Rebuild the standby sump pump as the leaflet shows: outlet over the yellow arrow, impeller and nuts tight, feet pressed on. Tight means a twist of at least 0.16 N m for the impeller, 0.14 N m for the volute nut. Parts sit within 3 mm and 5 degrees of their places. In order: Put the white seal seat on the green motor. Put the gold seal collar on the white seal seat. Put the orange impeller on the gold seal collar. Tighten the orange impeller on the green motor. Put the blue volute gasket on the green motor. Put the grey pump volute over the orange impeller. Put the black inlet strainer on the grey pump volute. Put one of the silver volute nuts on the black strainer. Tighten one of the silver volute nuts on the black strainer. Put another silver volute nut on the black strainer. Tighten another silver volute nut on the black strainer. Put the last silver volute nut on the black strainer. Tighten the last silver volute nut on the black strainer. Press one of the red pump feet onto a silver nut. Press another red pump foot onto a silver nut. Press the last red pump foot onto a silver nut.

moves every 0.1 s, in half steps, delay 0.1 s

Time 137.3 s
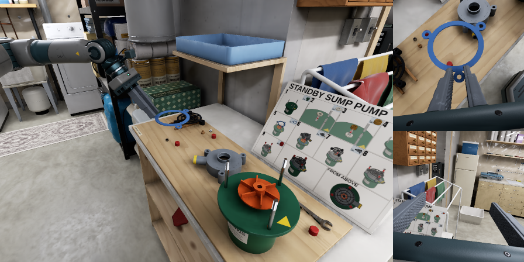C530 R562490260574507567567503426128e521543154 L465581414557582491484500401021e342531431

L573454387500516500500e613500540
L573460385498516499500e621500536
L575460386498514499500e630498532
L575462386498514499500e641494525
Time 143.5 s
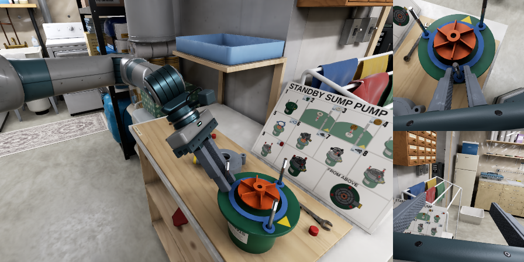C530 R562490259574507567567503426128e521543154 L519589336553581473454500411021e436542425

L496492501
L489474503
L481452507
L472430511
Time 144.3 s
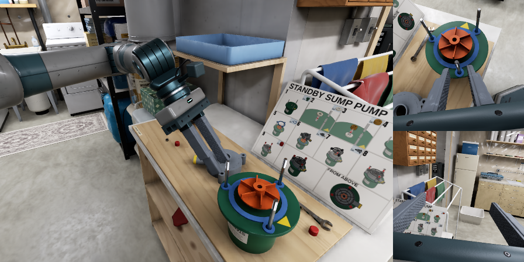C530 R562490259574507567567503426128e521543154 L512576340552581472452500412034e430534429

L479524583500522500534
L497544607500530500500
L512552620500534500500
L524554623500538500500
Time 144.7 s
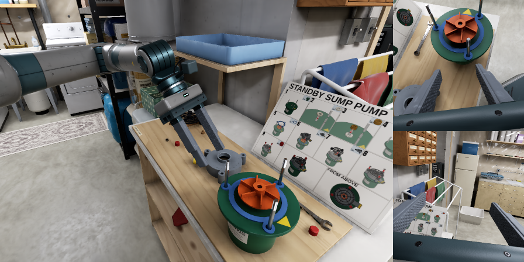C530 R562490260574507567567503426128e521543154 L511582355547581464439500421068e415537434

L532554623502538501500
L537556622502538501500
L539558621502536499500
L537558612501532498500
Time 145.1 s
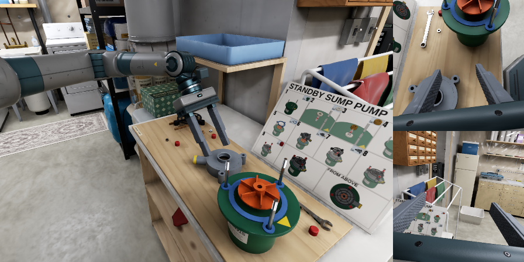C530 R562490260574507567567503426128e521543154 L517591375537581455423500436068e412542435

L535556599501526498500
L527550574502516499500
L518542549
L508528523
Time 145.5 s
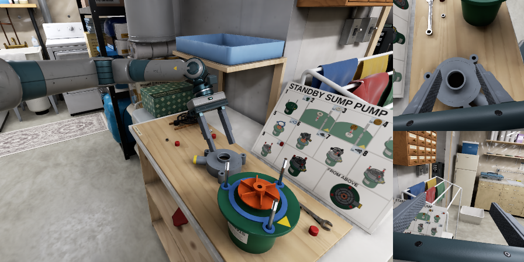C530 R562490260574507567567503426128e521543154 L522600389532581451416500445068e416547433

hold
hold
L498498501500500500500
L498498501
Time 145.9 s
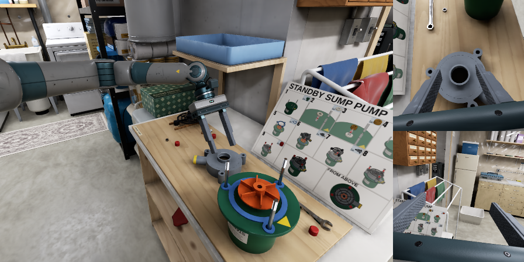C530 R562490260574507567567503426128e521543154 L523602390532581451416500445068e416548433

hold
hold
L502514494500502500500
L505532491
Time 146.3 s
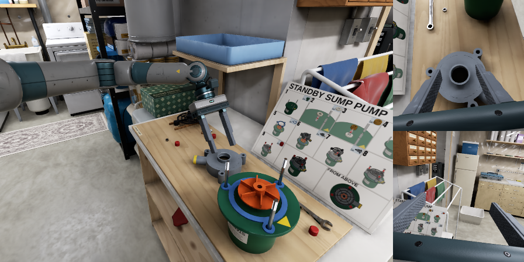C530 R562490260574507567567503426128e521543154 L523602390532581451416500445068e416548432

L506544487
L505542489
L502528492
hold
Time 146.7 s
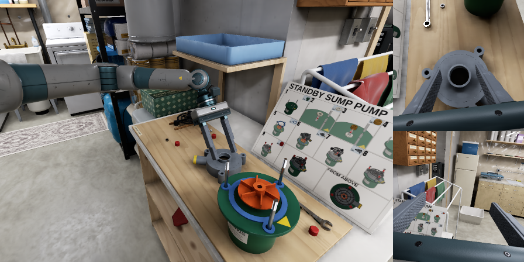C530 R562490260574507567567503426128e521543154 L524609389531581451416500446068e418552431

hold
L498498499501500498460
L498498501500500500460
L498498501500500500460
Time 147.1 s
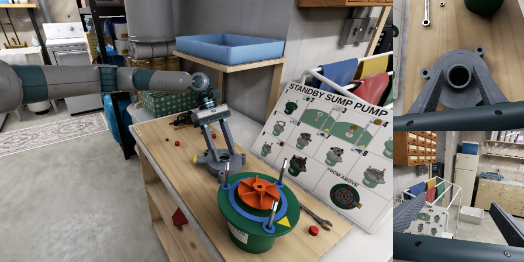C530 R562490260574507567567503426128e521543154 L524610388532581451416500446047e418552431

L498498501500500500490
L498498501500500500490
L498498501500500500490
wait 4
L501478498500494500500
L503454497500486500500
L514420485500468500500e490456512
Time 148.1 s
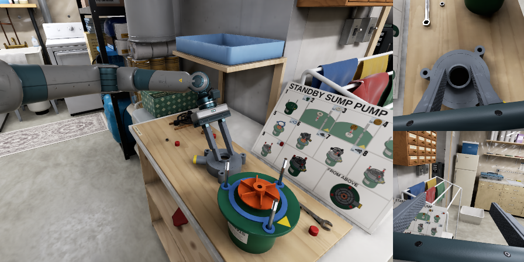C530 R562490260574507567567503426128e521543154 L525607388533581452417500444047e418551431

L523398475500450500500e494440513
L531392465500434500500e497432512
L532394461498428499500e513432504
L531404457498424499500e523440498
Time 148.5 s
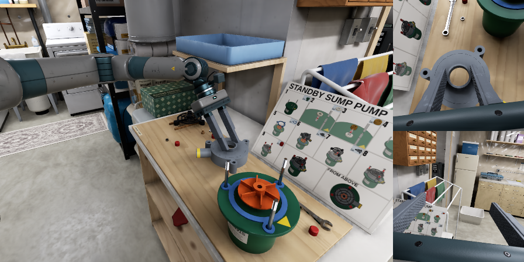C530 R562490260574507567567503426128e521543154 L529591384546582466440501420047e417540433

L527412456498424499500e543452489
Re507508506 L523416455499422498500e556460478
L521418454499420498500e577458469
L518420451499416498500e595448458
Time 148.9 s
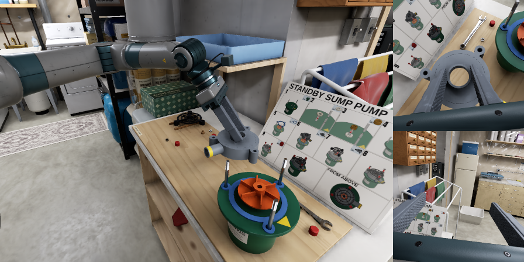C530 R562490260574507567567503426128e521543154 L534578377557581489480501402047e425533431

L514422444498412499500
L509424436498406499500
L506424427498402499500
L502428419500400500500e654418373
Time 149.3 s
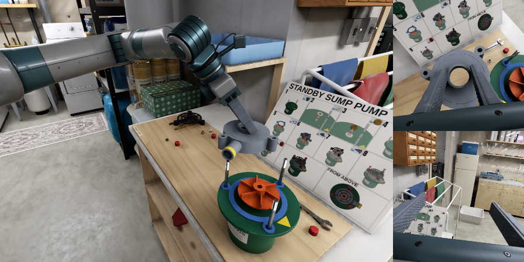C530 R562490260574507567567503426128e521544154 L536566367555581518531500405047e445522420

L497436408500400500500e644382349
L490444400502400501500e625350327
L487454390502402501500e605342307
L485464384500408500500e585358297
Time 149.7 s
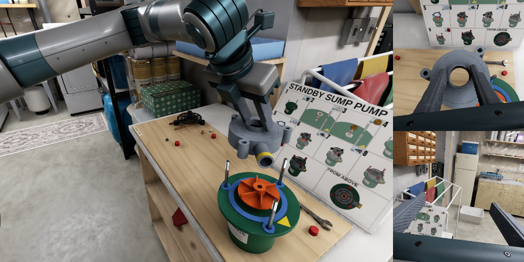C530 R563490259574507567567503425128e521543154 L536557351536581545577501436047e467501393

L486482386501420498500e564390308
L487498397501434498500e546420328
L490512423501456498500e529446367
L495520451499474498500e515462409
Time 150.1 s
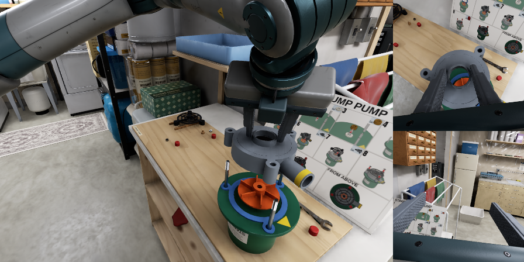C530 R563490259574507567567503425128e521543154 L534556333515581557596501473047e476485364

L496520476e506478450
hold
L497504497
hold
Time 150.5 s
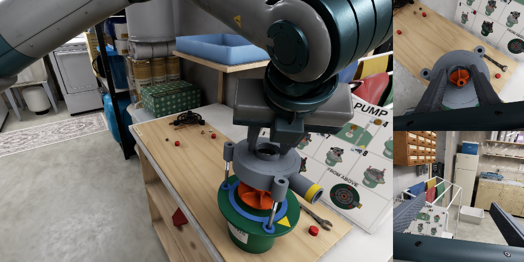C530 R562490260574507567567503426128e521543154 L534559330513581557597500477047e476482358

hold
hold
hold
L496498501502498501500
L496500501
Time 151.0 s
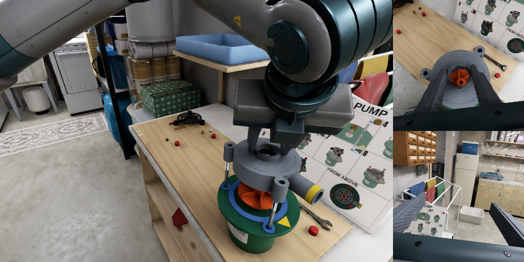C530 R562490259574507567567503426128e521543154 L534559330513581557597500477047e476482358

L496504501
L496506501502500499500
L496508501
L496508501
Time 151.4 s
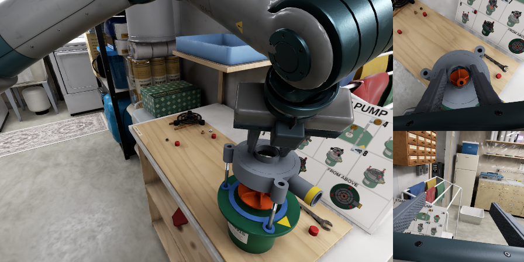C530 R562490259574507567567503426128e521543154 L534560330513580558598500478047e476482357

L498508499
L498508499
L498508501
L496506501
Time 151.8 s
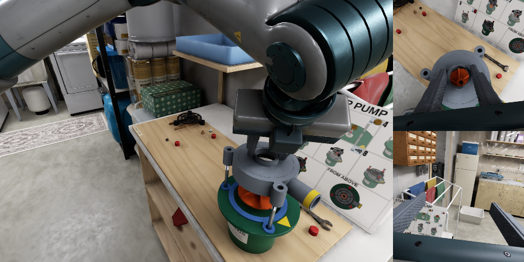C530 R562490259574507567567503426128e521543154 L534562330513580558598500478047e477484357

L496504501
hold
hold
hold
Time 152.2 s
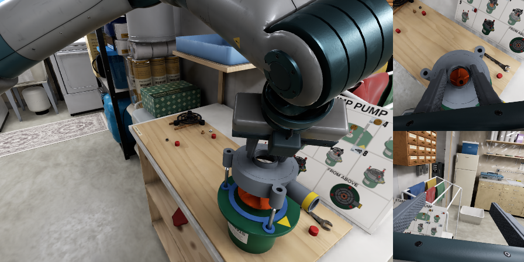C530 R562490259574507567567503426128e521543154 L534563330513580558598500478047e477484357

L496516499
L496534499500498500500
L496556501
L498562501
L498558501498500499500
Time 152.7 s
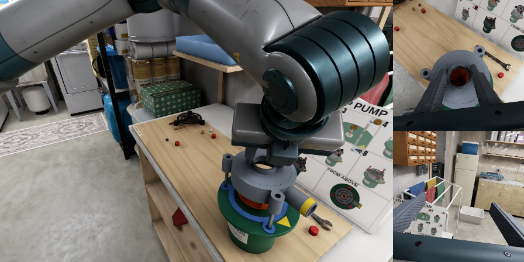C530 R562490259574507567567503426128e521543154 L534569330512580558598500479047e479488357

L496548501
L496536499
L496528499
L498516499
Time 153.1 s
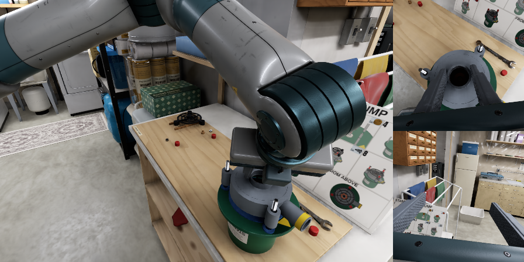C530 R562490259574507567567503426128e521543154 L534577330512581558598500479047e481493357

hold
hold
hold
L496498501500500500515
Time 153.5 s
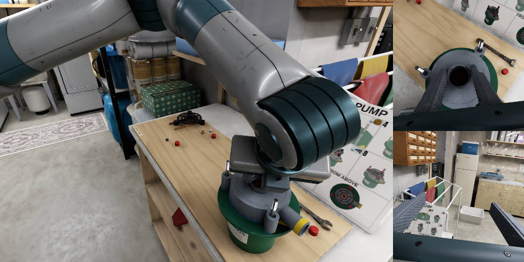C530 R562490259574507567567503426128e521543154 L534579330513581558598500478047e481493357

hold
L496498501
hold
L498494501
L498480499
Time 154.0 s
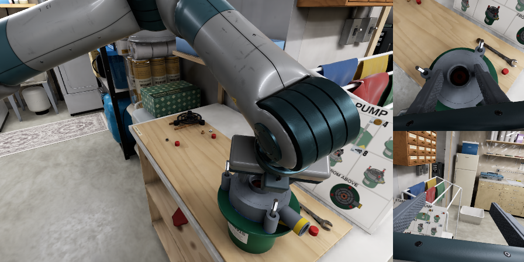C530 R562490259574507567567503426128e521543154 L534579330512581558598500478062e481493357

L497464503
L501454527500502500500
L502452559500504500478
L498462597500508500500
